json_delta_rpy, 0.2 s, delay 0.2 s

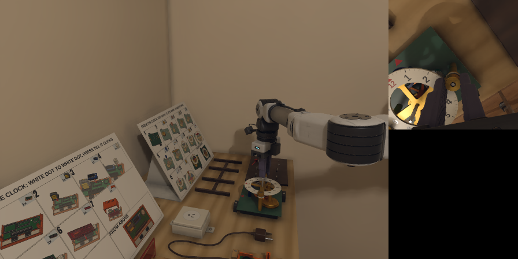R 760 -68 888, 0 0 -100, -28 -96 0, 18. Base. Camera 570 791 1305, 45 -84 -29, -88 -47 -2

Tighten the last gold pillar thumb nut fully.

{"arm": {"grip": 0.29}}
